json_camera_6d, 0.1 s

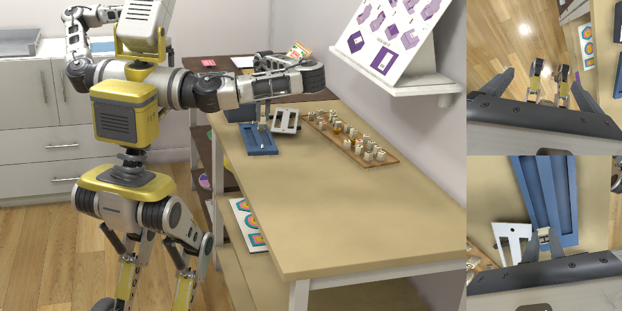R 105 -138 1921, -1 90 44, -99 4 -11, 19. L -279 -309 1942, -1 90 44, 93 17 -32, 110. Base. Camera 792, 1 -90 -44
{"right": {"position": [0.105, -0.138, 1.921], "rotation": [0.120, 0.439, -0.890, -0.993, 0.043, -0.113], "gripper": 0.019}, "left": {"position": [-0.279, -0.309, 1.942], "rotation": [0.362, -0.407, 0.839, 0.932, 0.167, -0.321], "gripper": 0.110}, "base": [0.000, 0.000, 0.000]}

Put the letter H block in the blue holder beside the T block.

{"right": {"position": [0.105, -0.124, 1.927], "rotation": [0.121, 0.439, -0.890, -0.993, 0.043, -0.113], "gripper": 0.010}, "left": {"position": [-0.279, -0.309, 1.942], "rotation": [0.362, -0.408, 0.838, 0.932, 0.167, -0.321], "gripper": 0.110}, "base": [0.000, 0.000, 0.000]}
